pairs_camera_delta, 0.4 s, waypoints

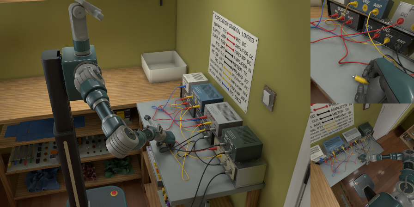R 47 220 1662, -16 64 75, 88 -25 40, 11, tips 18 29 106, 18 66 108, 6 43 74, -10 40 66, -21 39 60. Base. Camera 1031, -1 -86 -51

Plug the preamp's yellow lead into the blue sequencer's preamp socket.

position x=-1 y=+2 z=+1 rotation rx=+0.0 ry=+0.0 rz=+0.1 grip=-9 thumb thumb_x=+0 thumb_y=+5 thumb_z=+0 index index_x=+1 index_y=-8 index_z=+0 middle middle_x=+0 middle_y=+0 middle_z=+0 ring ring_x=+0 ring_y=+0 ring_z=+0 little little_x=+0 little_y=+0 little_z=+0 | base forward=+0 left=+0 turn_left=+0.0
